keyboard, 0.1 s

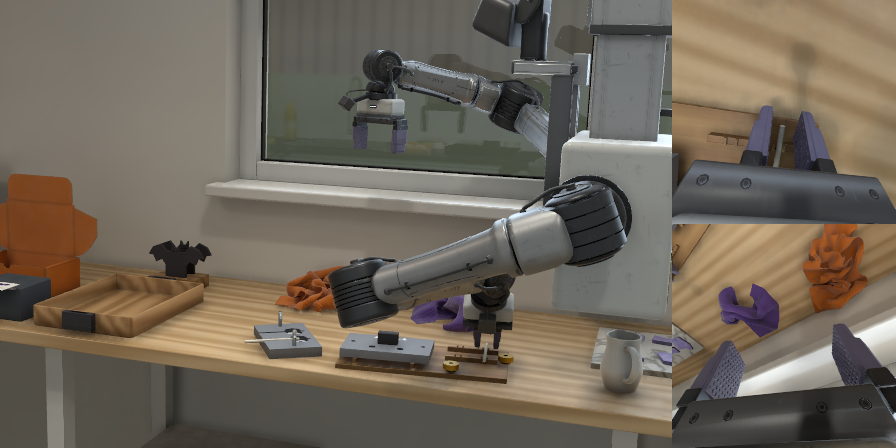R 101 188 2096, -1 100 0, -77 -1 64, 94. L 317 539 1819, 9 87 48, 98 0 -19, 26. Base. Camera 577, 1 17 98, 100 -3 0

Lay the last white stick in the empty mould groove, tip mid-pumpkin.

L> f1
